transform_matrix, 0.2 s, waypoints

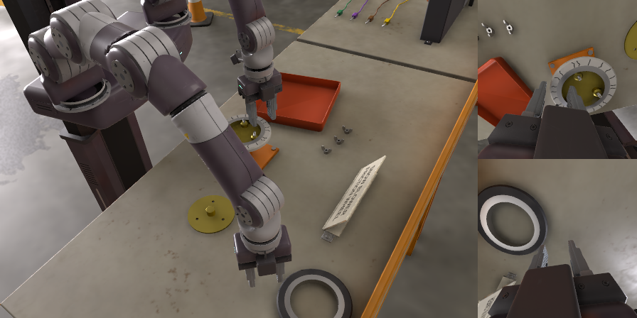R 548 -347 45, 0 0 -100, -85 -53 0, 43. L 398 29 116, 1 0 -100, -66 -75 -1, 43. Base. Camera 724 -712 750, -35 63 -69, 91 40 -9
right matrix: 0.532 -0.847 0.001 0.548 -0.847 -0.532 0.005 -0.347 -0.003 -0.004 -1.000 0.045; gripper: 0.043
left matrix: 0.751 -0.660 0.009 0.398 -0.660 -0.751 0.000 0.029 0.007 -0.005 -1.000 0.116; gripper: 0.043
base: 0.000 0.000 0.000

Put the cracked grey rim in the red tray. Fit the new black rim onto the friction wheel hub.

right matrix: 0.409 -0.913 0.009 0.580 -0.913 -0.409 0.002 -0.368 0.002 -0.009 -1.000 0.040
left matrix: 0.751 -0.661 0.007 0.398 -0.661 -0.751 0.000 0.029 0.005 -0.005 -1.000 0.116
